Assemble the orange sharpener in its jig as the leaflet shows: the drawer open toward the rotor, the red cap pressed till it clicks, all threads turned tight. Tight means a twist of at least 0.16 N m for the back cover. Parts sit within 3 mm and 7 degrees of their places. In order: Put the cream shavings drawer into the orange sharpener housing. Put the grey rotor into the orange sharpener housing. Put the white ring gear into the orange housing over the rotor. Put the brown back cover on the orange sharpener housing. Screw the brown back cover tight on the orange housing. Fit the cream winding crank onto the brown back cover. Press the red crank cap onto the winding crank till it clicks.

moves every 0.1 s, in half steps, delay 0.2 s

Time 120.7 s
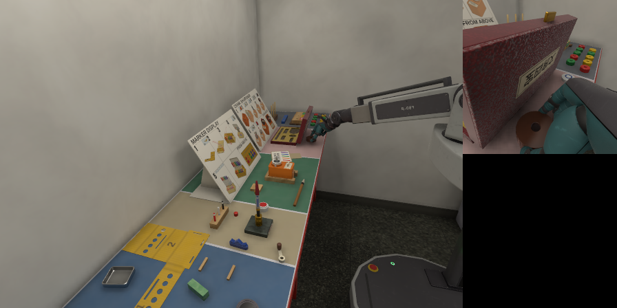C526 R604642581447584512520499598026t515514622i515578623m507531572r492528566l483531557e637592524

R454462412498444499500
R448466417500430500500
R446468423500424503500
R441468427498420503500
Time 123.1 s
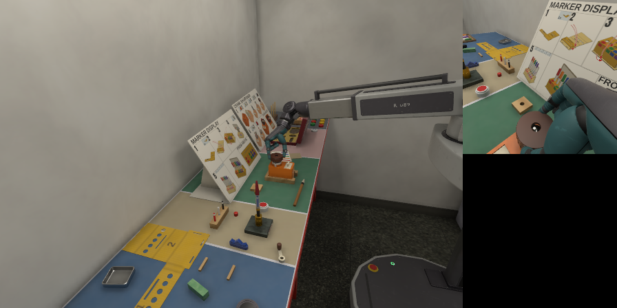C526 R541627501506583445401500489027t515514622i515578623m507532570r492529564l483531556e583582518

hold
hold
R502500501
hold
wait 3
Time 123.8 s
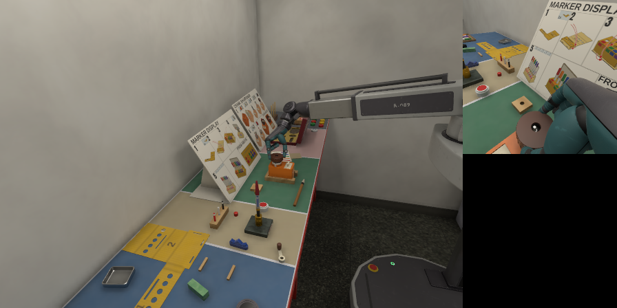C526 R541627501506583445401500489027t515514622i515578623m507532570r492529564l483531556e583582518

R497504498
R498508496
R498510499
R500510500
R499512502
R499512502
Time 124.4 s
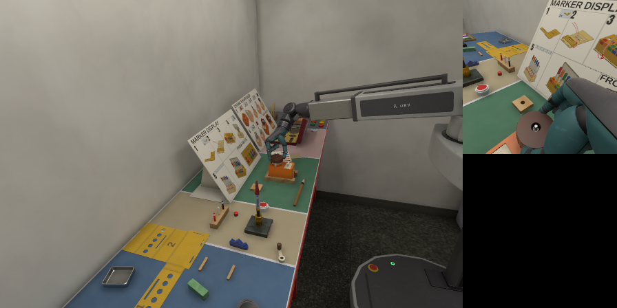C526 R541628500506583445401500489027t515514622i515578623m507532570r492529564l483531556e583583518

R499508502
R500506500
hold
hold
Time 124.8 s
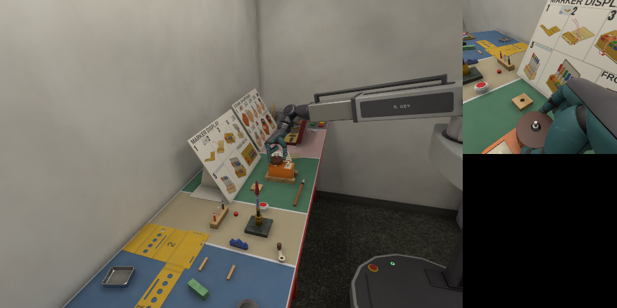C526 R541630500506583445401500489027t515514622i515578623m507532570r492529564l483531556e583585518

hold
hold
R500500500500514500500
R502500501500530500500
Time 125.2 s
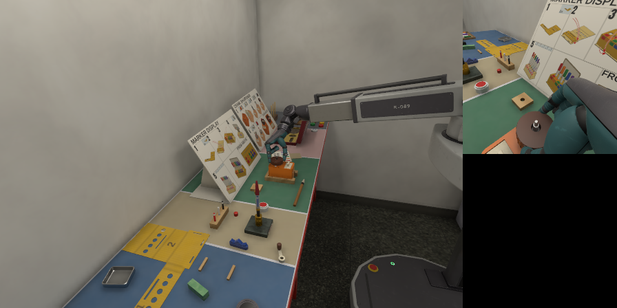C526 R541630500506583445401500489027t515514622i515578623m507532570r492529564l483531556e583585518

R504500501502546501500
R504500501502560501500
R506500499500566500500
R507502497500570500500
